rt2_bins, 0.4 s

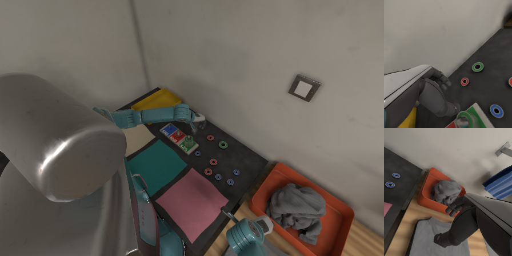R 470 -170 177, 0 0 -100, 100 0 0, 60, tips 15 9 124, 21 84 125, 4 84 125. L 473 363 142, -1 0 -100, -91 -42 0, 46, tips 15 -16 124, 21 -77 125, 4 -77 125. Base. Camera 205 -214 903, 24 60 -76, 93 -36 1

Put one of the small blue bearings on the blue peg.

0 128 128 128 128 128 128 96 128 128 128 128 128 128 128 128 128 126 122 127 128 128 124 133 128 128 128 128 128 128 128 128 128 128 128 128
